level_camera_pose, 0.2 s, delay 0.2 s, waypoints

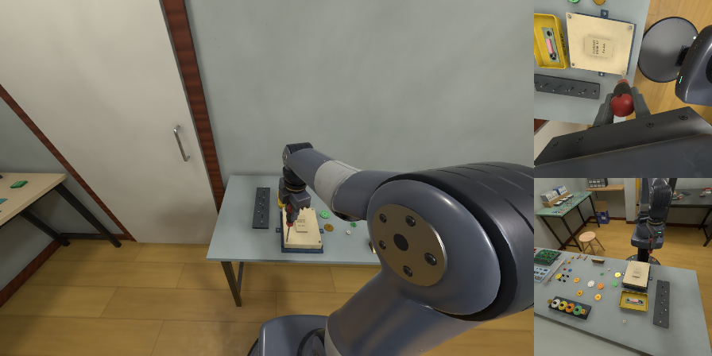R 81 474 385, 0 100 1, 40 1 -91, 31. Base. Camera 1504, 0 64 77, 100 0 0
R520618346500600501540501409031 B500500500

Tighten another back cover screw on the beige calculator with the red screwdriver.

R520619347500600501598500478021
